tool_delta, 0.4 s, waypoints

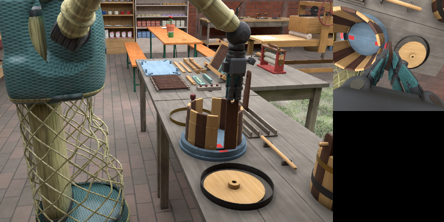R 258 377 1151, 1 100 0, 12 0 -99, 11. Base. Camera 666, 0 36 93, 100 -1 0

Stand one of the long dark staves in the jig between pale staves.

R483494509500500493489 B500500500
